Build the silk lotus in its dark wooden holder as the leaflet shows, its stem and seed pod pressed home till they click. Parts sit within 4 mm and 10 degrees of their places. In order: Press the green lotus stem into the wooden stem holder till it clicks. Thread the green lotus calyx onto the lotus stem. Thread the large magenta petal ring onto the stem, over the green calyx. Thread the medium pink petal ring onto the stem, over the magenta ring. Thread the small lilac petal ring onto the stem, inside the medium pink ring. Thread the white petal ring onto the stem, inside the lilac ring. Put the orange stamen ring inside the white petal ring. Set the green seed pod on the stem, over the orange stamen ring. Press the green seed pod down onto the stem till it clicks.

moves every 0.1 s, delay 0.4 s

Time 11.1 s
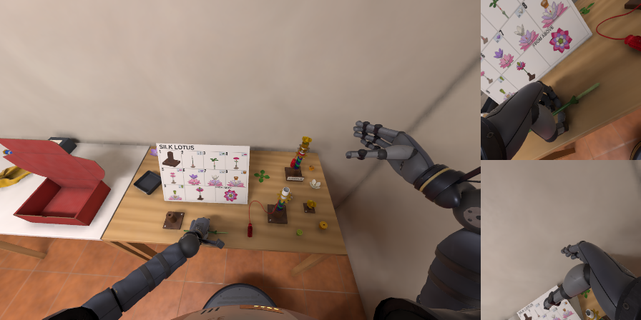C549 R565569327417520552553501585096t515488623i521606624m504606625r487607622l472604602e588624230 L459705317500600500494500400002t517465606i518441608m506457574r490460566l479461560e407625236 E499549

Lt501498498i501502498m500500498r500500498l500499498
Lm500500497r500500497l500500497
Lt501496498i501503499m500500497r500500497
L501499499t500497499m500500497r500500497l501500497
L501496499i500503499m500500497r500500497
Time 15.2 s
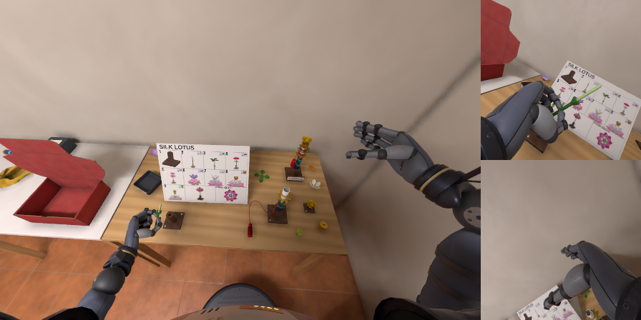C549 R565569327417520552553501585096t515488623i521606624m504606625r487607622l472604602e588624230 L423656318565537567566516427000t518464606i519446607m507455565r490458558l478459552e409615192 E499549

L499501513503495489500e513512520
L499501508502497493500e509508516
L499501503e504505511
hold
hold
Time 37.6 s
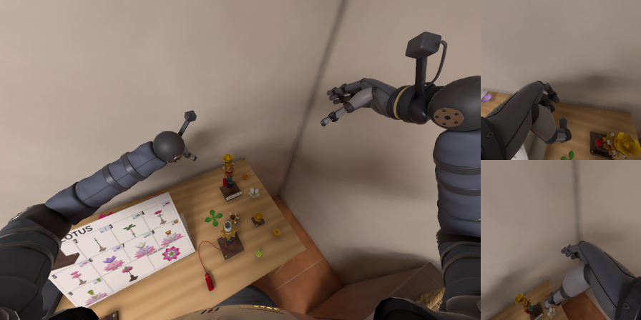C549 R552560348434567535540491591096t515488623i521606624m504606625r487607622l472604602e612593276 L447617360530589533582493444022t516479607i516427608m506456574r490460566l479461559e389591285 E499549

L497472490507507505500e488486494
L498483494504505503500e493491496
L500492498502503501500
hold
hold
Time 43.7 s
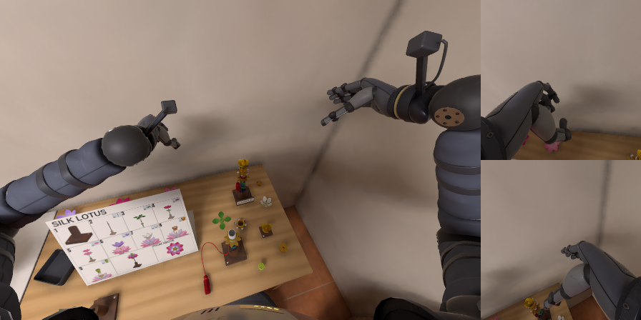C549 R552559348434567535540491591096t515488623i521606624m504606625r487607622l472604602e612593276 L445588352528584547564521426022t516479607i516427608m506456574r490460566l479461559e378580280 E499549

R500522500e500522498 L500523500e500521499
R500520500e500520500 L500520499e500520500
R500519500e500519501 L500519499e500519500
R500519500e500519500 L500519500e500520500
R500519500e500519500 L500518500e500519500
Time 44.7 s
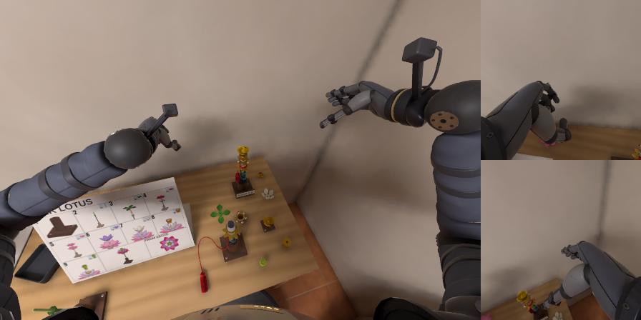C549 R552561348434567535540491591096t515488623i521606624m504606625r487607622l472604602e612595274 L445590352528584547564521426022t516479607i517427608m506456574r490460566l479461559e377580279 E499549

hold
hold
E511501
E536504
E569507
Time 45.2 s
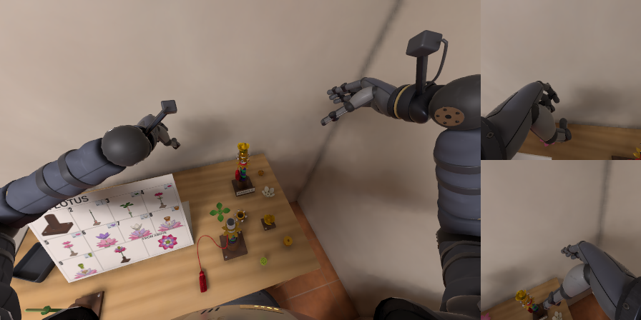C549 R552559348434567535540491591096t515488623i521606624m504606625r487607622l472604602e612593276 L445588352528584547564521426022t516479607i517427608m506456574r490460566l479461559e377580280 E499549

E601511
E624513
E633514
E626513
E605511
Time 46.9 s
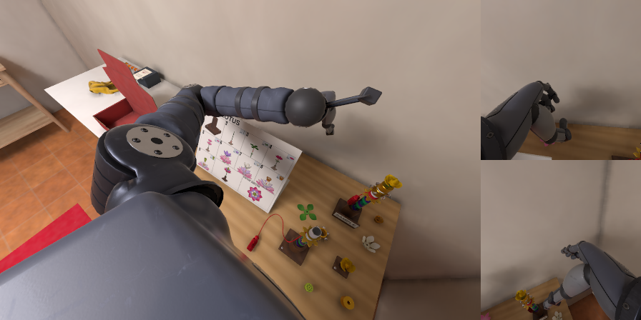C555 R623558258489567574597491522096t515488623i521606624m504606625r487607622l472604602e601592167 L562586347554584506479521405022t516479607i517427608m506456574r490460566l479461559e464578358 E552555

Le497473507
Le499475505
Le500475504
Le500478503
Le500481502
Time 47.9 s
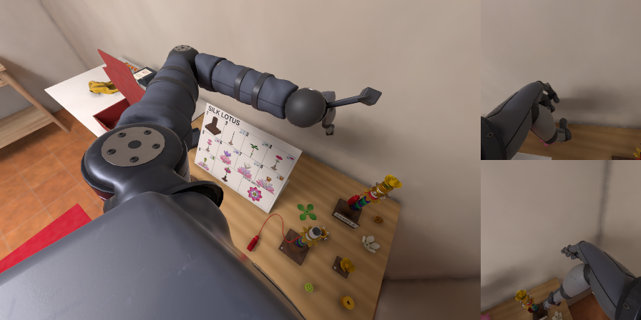C555 R623558258489567574597491522096t515488623i521606624m504606625r487607622l472604602e601592167 L562586347554584506479521405022t516479607i516427608m506456574r490460566l479461559e463556363 E552555

L504505488506513499500e492500500
L504506487507515499500e492500499
L505506487508516499500e491502499
L505507486508516499500e492503499
L505506485508516499500
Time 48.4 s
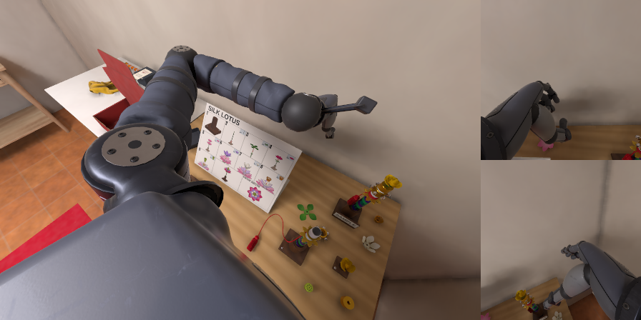C555 R623558258489567574597491522096t515488623i521606624m504606625r487607622l472604602e601592167 L563588344555583505469526409022t516479607i516427608m506456574r490460566l479461559e462556363 E552555

L505506486508516499500
L505506486508516498500
L506507486508516498500
L506506486508516499500
L505506486507516499500
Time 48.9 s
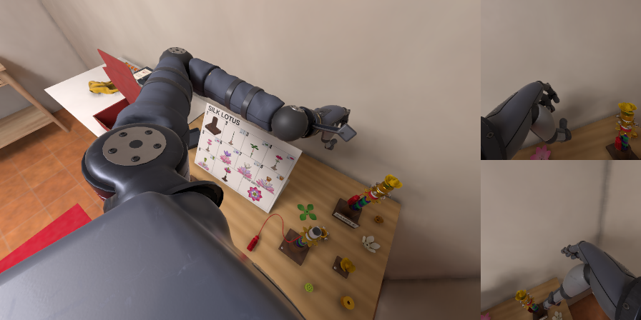C555 R623558258489567574597491522096t515488623i521606624m504606625r487607622l472604602e601592167 L566591336557582500444539427022t516479607i516427608m506456574r490460566l479461559e458557362 E552555

L505506487507516499500
L506507487508516499500e501499500
L506506486508516499500e502498501
L506506486508516499500e503498501
L505506486508516499500e503498501
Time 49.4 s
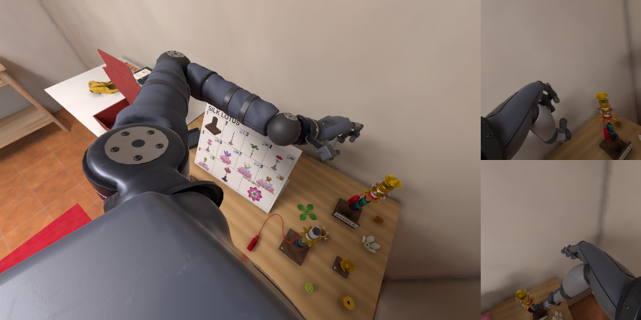C555 R623558258489567574597491522096t515488623i521606624m504606625r487607622l472604602e601592167 L570595328558581494426550454022t516479607i517427608m506456574r490460566l479461559e455559362 E552555

L506506486508516498500e506498501
L506506486507516499500e508498501
L506506486507516499500e510497501
L506506486508516499500
L506506486508516499500
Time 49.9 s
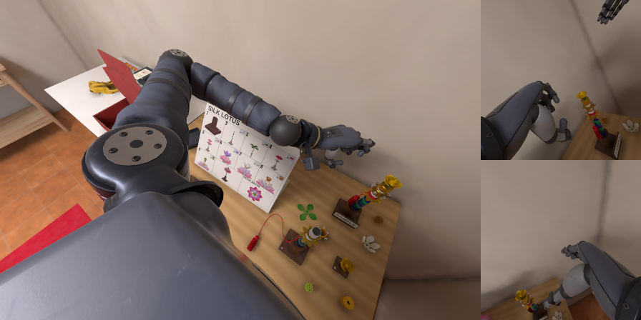C555 R623558258489567574597491522096t515488623i521606624m504606625r487607622l472604602e601592167 L573598320557581490418556487022t516479607i516427608m506456574r490460566l479461559e457558362 E552555

L506506486508516499500
L505506486508516499500
L505506486508516499500
L506506486508516499500
L506506486508516499500
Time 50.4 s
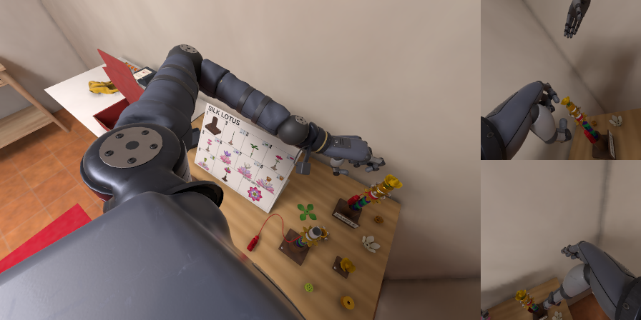C555 R623558258489567574597491522096t515488623i521606624m504606625r487607622l472604602e601592167 L576602312555582484421557521022t516479607i517427608m506456574r490460566l479461559e463556363 E552555

L506506486508516499500
L506506486508516499500
L506506486507515499500
L506506486508515499500
L506506485508516499500
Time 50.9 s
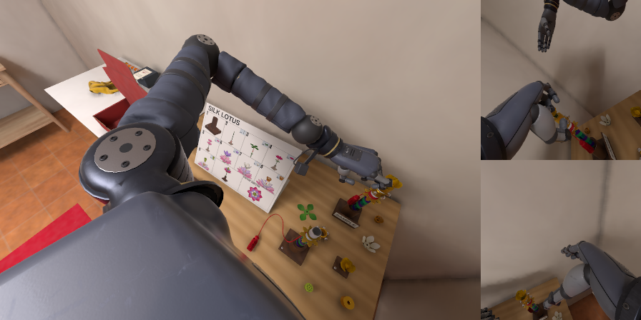C555 R623558258489567574597491522096t515488623i521606624m504606625r487607622l472604602e601592167 L579605304551584481434553553022t516479607i516427608m506456574r490460566l479461559e473551363 E552555

L506506485508516499500
L506506486508516500500
L506505486508516499500
L506506485508516499500
L506506485508516499500
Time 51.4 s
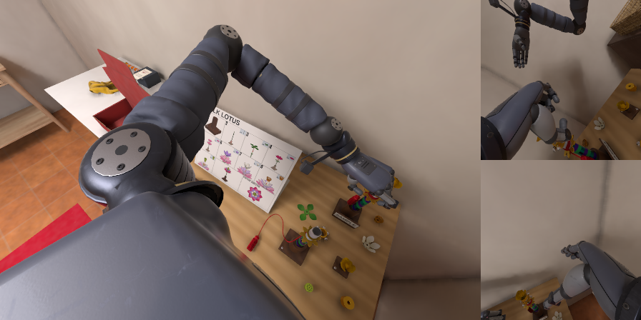C555 R623558258489567574597491522096t515488623i521606624m504606625r487607622l472604602e601592167 L583609296547586479455544578022t516479607i516427608m506456574r490460566l479461559e487545361 E552555

L506506486508516499500
L504508488508516500500
L502511491508515500500
L501514495507515501500
L498518499507516502500
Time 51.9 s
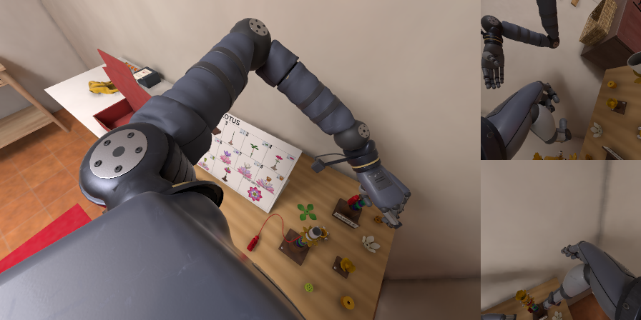C555 R623558258489567574597491522096t515488623i521606624m504606625r487607622l472604602e601592167 L586613288542588478483531594022t516479607i517427608m506456574r490460566l479461559e501541355 E552555

L496522503507516503500
L494527508508515504500
L491530511508515505500
L489533515507515506500
L488533517507514506500e511520492
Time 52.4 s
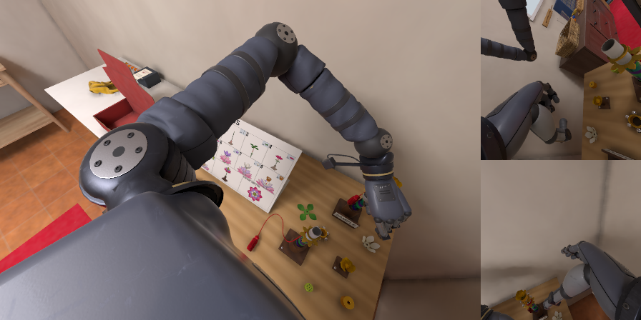C555 R623558258489567574597491522096t515488623i521606624m504606625r487607622l472604602e601592167 L586621285534592480512517598022t516479607i517427608m506456574r490460566l479461559e513540348 E552555

L492521511505508503500e504515496
L497507504
L499500501500500500500
L499499499
hold
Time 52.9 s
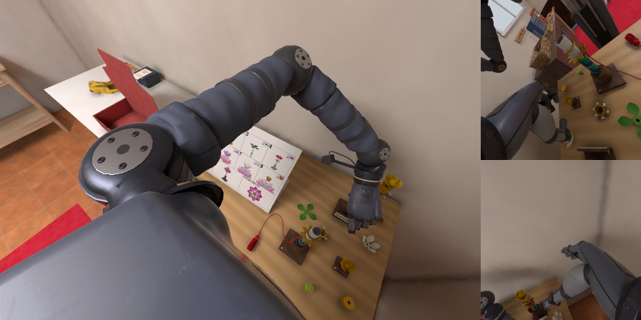C555 R623557258489567574597491522096t515488623i521606624m504606625r487607622l472604602e601591167 L580637292520597485537507593022t516479607i517427608m506456574r490460566l479461559e521547342 E552555

hold
R500500500
L497509505502504502500e501508498
L491525513505510504500e504525495
L487536518507513506500e503535493
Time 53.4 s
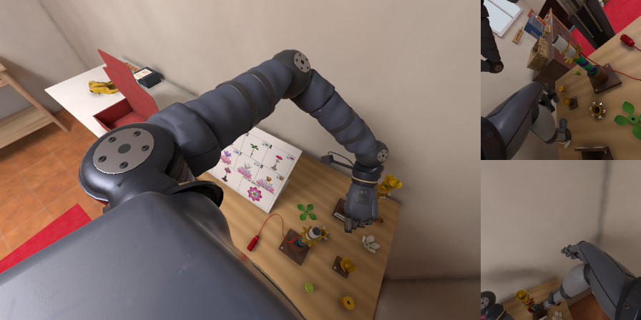C555 R623558258489567574597491522096t515488623i521606624m504606625r487607622l472604602e601592167 L580638293520597485538506592022t516479607i516427608m506456574r490460566l479461559e521549342 E552555

L486539521507514507500e504534489
L486538521507515507500e506533485
L487536518508514506500e508529483
L489530514507511505500
L492520510504508504500
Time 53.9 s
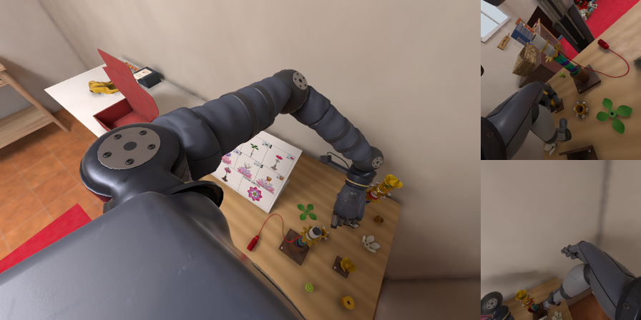C555 R623558258489567574597491522096t515488623i521606624m504606625r487607622l472604602e601592167 L575650299511599490551503586022t516479607i516427608m506456574r490460566l479461559e522558340 E552555

L495511506502505502500
hold
L500500501501500500500
hold
L500500500
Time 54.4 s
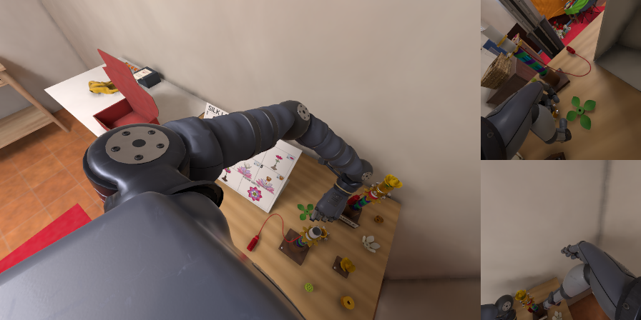C555 R623558258489567574597491522096t515488623i521606624m504606625r487607622l472604602e601591167 L569666307500600499568501573022t516479607i516427608m506456574r490460566l479461559e526572332 E552555

L500502500
L500504500
L500507500
L499512500
L499516500
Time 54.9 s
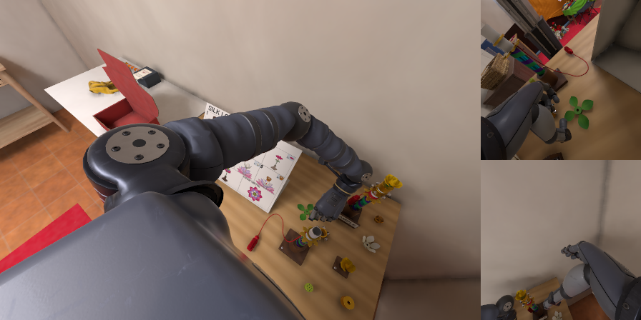C555 R623557258489567574597491522096t515488623i521606624m504606625r487607622l472604602e601592167 L569666308500600500569500573022t516479607i517427608m506456574r490460566l479461559e526573331 E552555

L500518499
L500517500
L499516500
L499513500
L499509500
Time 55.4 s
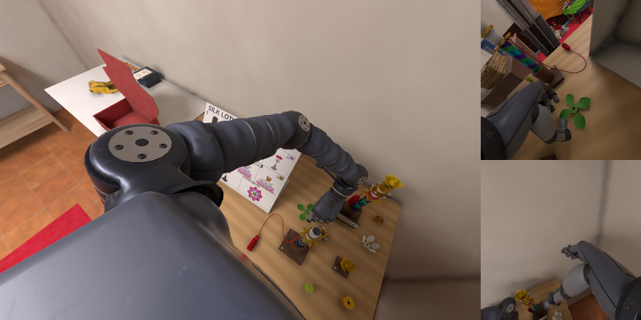C555 R623558258489567574597491522096t515488623i521606624m504606625r487607622l472604602e601592167 L569672308500600500568500573022t516479607i516427608m506456574r490460566l479461559e527577328 E552555

L500505500
L500502500
hold
hold
L501502500t501496500i501504501
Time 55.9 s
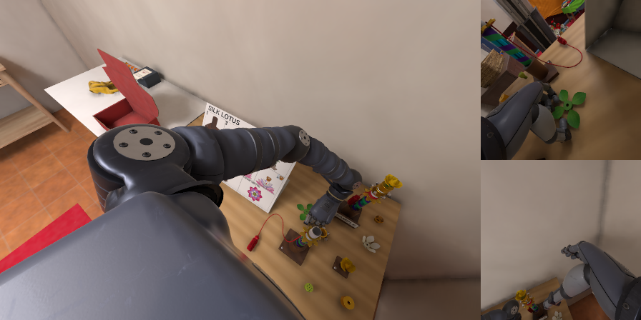C555 R623557258489567574597491522096t515488623i521606624m504606625r487607622l472604602e601592167 L568679308499600500569500573022t516479607i517428607m506456574r490460566l479461559e527583323 E552555

L501503500t501495500
Li500505501
Li500504501
Lt500498500i500504501
Lt500498500i500504501
Lt500497500i500504501
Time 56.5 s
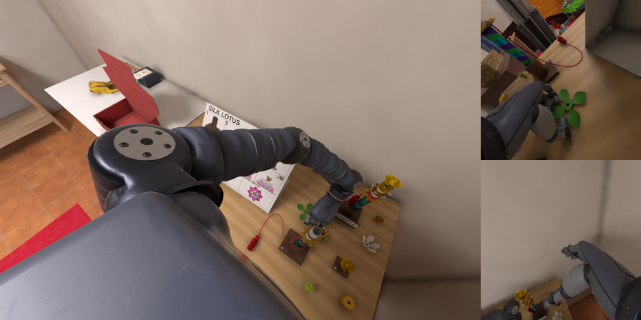C555 R623557258489567574597491522096t515488623i521606624m504606625r487607622l472604602e601592167 L569680308500600500569500573017t517475606i518431607m506456574r490460566l479461559e528584322 E552555

Lt500497500i500504501
Lt500496500i500504501
Li500504500
Lt500500499i500501499m500500499
Lt500499499i500502499m500500497r500500497l501499498
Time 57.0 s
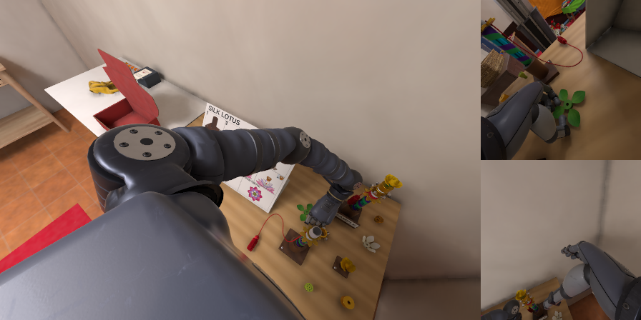C555 R623557258489567574597491522096t515488623i521606624m504606625r487607622l472604602e601592167 L569680307500600500569500573011t517472606i518436607m506456574r490460566l479461559e528584322 E552555

Lm500500497
Lt500498500i500503500m500500497r500500497l501500497
Lm500500497r500500497l500500498
hold
Lm500500497r500499498l500500498
L500502501
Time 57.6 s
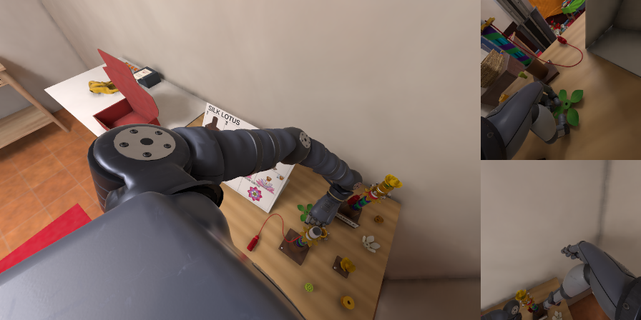C555 R623557258489567574597491522096t515488623i521606624m504606625r487607622l472604602e601592167 L569680307500600500569500573008t517470606i518437607m506456572r490460564l479460558e528584322 E552555

L500501501
L500498501r500499498l500499499
L500494501
L500488501t500498499i500503499
L500482500i500502500r500500501
L500478499m500500501l500500501
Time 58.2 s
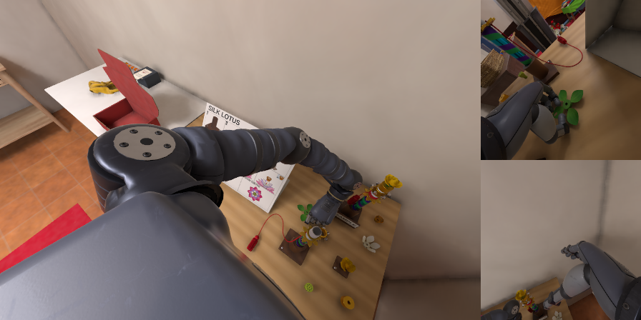C555 R623557258489567574597491522096t515488623i521606624m504606625r487607622l472604602e601592167 L569680307500600500569500573008t517469606i518437607m506456567r490459560l479460554e528584322 E552555

L500482500
L500488500t500499500i500502500
L500494500
hold
Lt500498500
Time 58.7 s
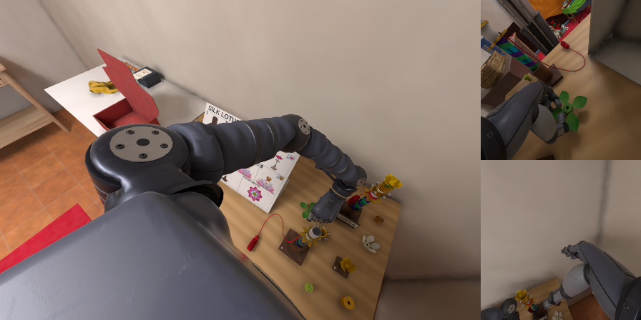C555 R623557258489567574597491522096t515488623i521606624m504606625r487607622l472604602e601591167 L569672307500600500569500573004t517468605i518441607m506456567r490459560l478459554e527578328 E552555

Li500501499
R499500501 L499499500i500502500
R497500508500502498500 L500492500500498500500
R494499517500505495500 L500483500499496500500
R489499531500508492500 L500469501499493500500t501498500i501502499
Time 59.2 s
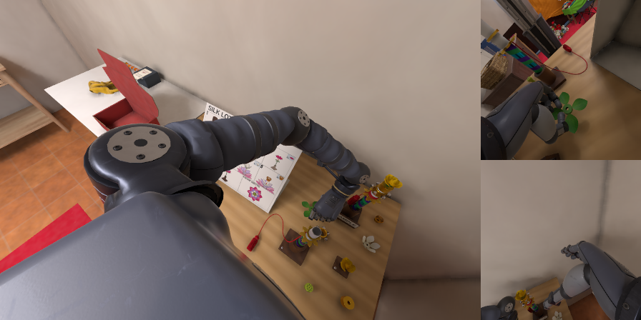C555 R623557258489567574597491522096t515488623i521606624m504606625r487607622l472604602e601592167 L569669308500600500569500573002t517466605i518442607m506457568r490459560l478459555e526575330 E552555

R484500544500511489500 L500456502499490500500
R482499552500513487500 L501448503498489500500
R481498553501513486500 L501447502498488500500
R482499551501513486500 L500446501498488500500
R484499545501512488500 L500446501498488501500
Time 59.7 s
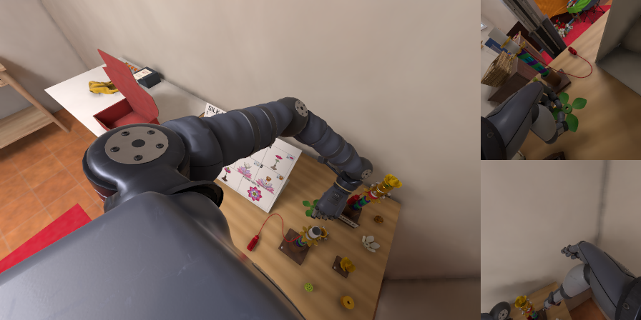C555 R621558266499567574598485515096t515488623i521606624m504606625r487607622l472604602e603591175 L569661308500600500564500577001t517465606i519443608m506457568r490459560l478459555e524570336 E552555

R490499527500507493500 L501446500498488501500t500498499i500503498
R496500508500502497500 L501447500498488500500m500500499
L501448500498489500500r500500499l501500499
L501452500498490501500t500498499
L501464500499492501500
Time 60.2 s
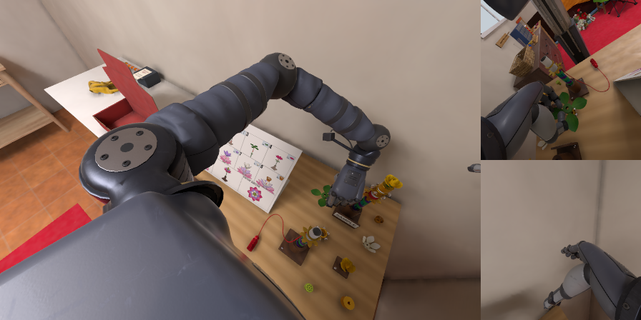C555 R612557293533563571592461492096t515488623i521606624m504606625r487607622l472604602e604590208 L569631308500600497545503589000t518465606i519443608m506456568r490459560l478459555e515551347 E552555

L500478501499495500500
L500490501499497500500
hold
hold
hold
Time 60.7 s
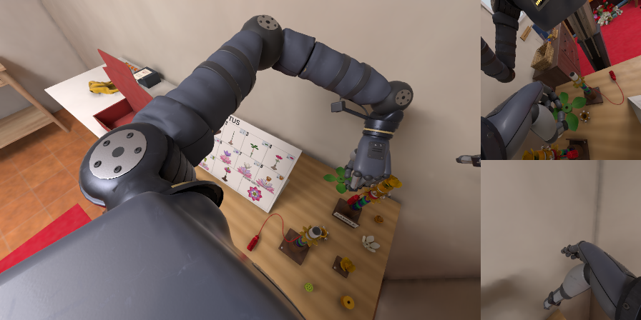C555 R612557296536562570591459490096t515488623i521606624m504606625r487607622l472604602e604590212 L570605309501600494526505596000t518465606i519443608m506456567r490459559l479459554e506538352 E552555

L500500500
hold
R500499502
hold
L500500500
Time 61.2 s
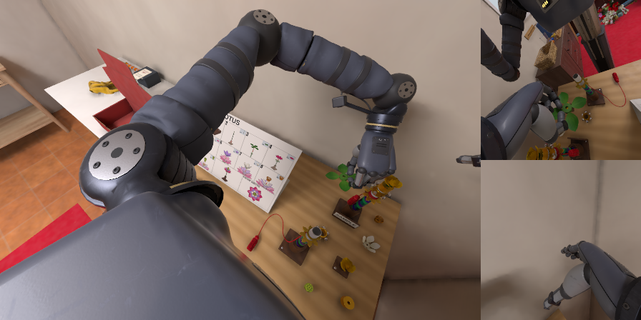C555 R612557296535562570591459490096t515488623i521606624m504606625r487607622l472604602e604590211 L570602309501600493524506597000t518465606i519443608m506456567r490459559l479459554e505537353 E552555

hold
hold
R500498500e502495499 L500498500e500495499
R500492500e502490499 L500492500e500489499
R500484499e500484500 L500484500e500484500
R500478499e500479501 L499478500e500479500
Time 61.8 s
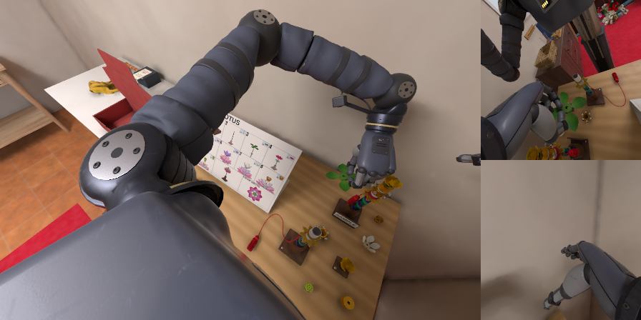C555 R612557296535562570591459490096t515488623i521606624m504606625r487607622l472604602e604590211 L570602309501600493524506597000t518465606i519443608m506456567r490459559l479459554e505537353 E552555

R499475500e500477503 L499475500e499477500
R499477500e500478502 L499476500e500479500
R500479500e500479501 L500479500e500480500
R501481500e500481500 L500482500e500481500
R500482500e500482500 L501482500e500482500
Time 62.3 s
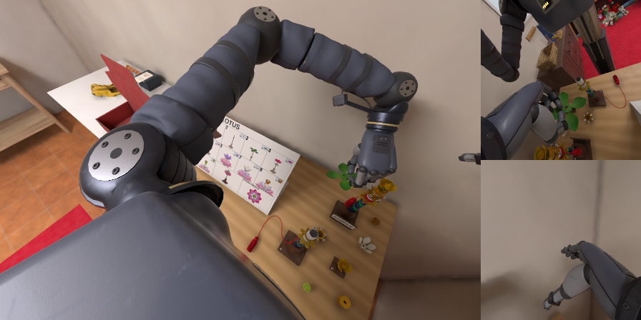C555 R612556296535562570591459490096t515488623i521606624m504606625r487607622l472604602e604590212 L570601309501600493524506597000t518465606i519443608m506456567r490459559l479459554e505537352 E552555

R500482500e500482500 L500482500e500482500
R500483500e499482499 L500483499e500482500
R500487500e498484496 L500487499e501484500
L500494500
hold
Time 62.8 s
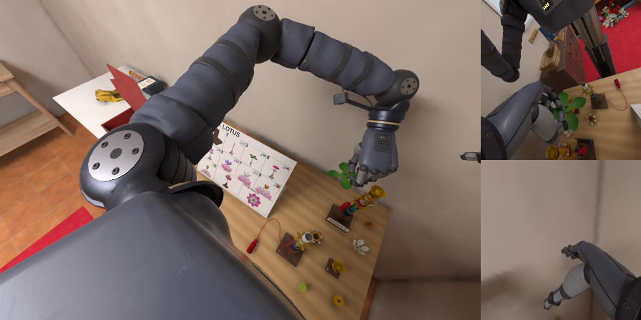C555 R612555296535562570591459490096t515488623i521606624m504606625r487607622l472604602e604589212 L570601309501600493524506597000t518465605i519443608m506456567r490459559l479459554e505536352 E552555

R500500500
hold
hold
hold
B500500505
